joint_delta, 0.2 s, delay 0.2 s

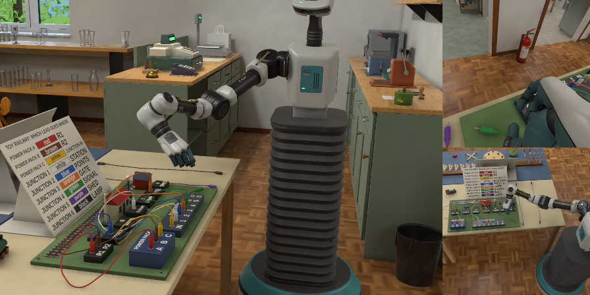R joints 58 33 47 64 -104 -46, 552 -393 874, -29 30 -91, 72 69 0, 11, tips 18 28 106, 18 65 108, 6 43 74, -10 40 66, -21 39 59. Torso joints 294. Base. Camera 2232 41 1416, -95 -18 -26, -19 98 2

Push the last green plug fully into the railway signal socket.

R443465467485509381499t500501500i500499499m500500500r500500500l499500500 B500500500
